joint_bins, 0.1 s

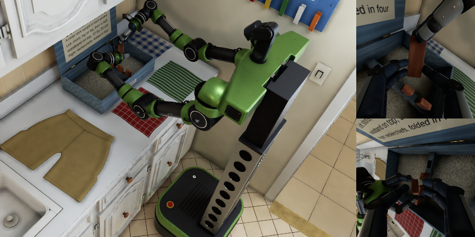R joints 3 58 49 81 -100 86, 774 -62 199, 18 64 -75, 31 -76 -58, 27, tips 0 -22 145, 12 22 146, -12 22 146. L joints -3 47 56 79 -105 44, 744 -25 151, 34 -78 -52, -81 -53 26, 25, tips 0 20 144, 12 -22 146, -12 -22 146. Torso joints 566. Base. Camera -259 1169 1539, 28 -58 -77, -79 -59 15

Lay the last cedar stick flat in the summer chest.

127 127 128 128 129 127 49 128 128 128 128 128 128 128 128 128 128 128 128 128 128 128 21 128 128 128 128 128 128 128 128 128 128 128 128 128
